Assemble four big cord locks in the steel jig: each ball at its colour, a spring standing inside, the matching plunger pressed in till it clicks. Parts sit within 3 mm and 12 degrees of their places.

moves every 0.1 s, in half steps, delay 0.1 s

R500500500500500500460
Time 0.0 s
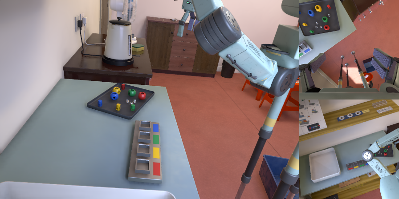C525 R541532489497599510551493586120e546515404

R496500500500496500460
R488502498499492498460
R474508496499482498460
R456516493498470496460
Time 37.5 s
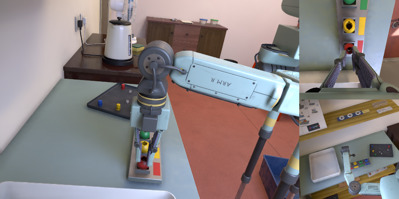C525 R507588363500600500600500499016e596540358

R500488500
hold
hold
hold
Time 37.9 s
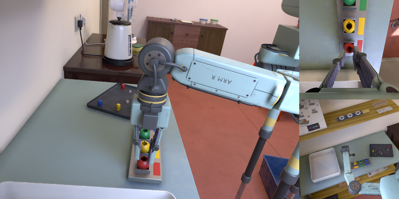C525 R507587363500600500600500499022e596539358

R498494512500504500500
R495490528500506500500
R488490555500512500500e483498505
R484492581500518500500e471502508
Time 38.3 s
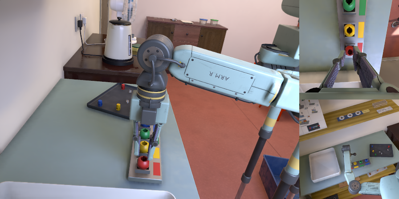C525 R506586367500600500600500496022e595538359

R482496601500524500500
R478500613500526500500
R477500620500528500500
R477500620500528500500
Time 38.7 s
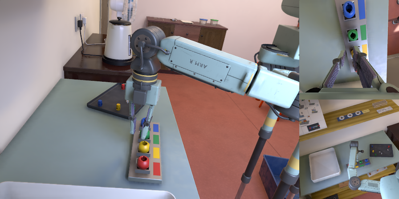C525 R502585390500600500598500478022e588538361

R478500618502528499500
R479500620502528499500
R478502622502528499500
R478502622500528500500
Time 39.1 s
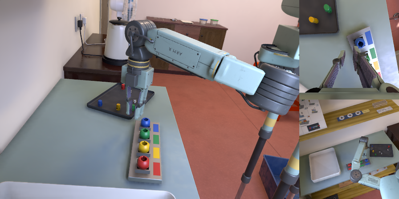C525 R496585416500600500591500458022e574537367

R476500619500528500500
R476500619500528500500
R479504615503526501500
R479510611503526501500
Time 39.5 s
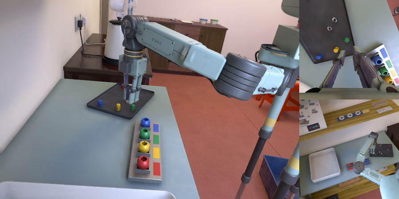C525 R491585445501600500578499438022e554536383

R483522588500520500500
R487532566500516500500
R493528535
R497520514503504501500
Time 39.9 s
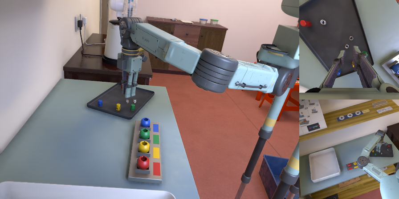C525 R488590459501600499571499429022e546538391

R499510503
R500504500
hold
hold
R497510499
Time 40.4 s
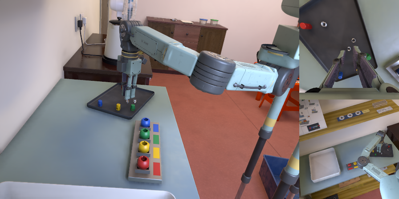C525 R488592460500600500570500429022e545539391

R497520499
R498524501
R500518500
R500512500
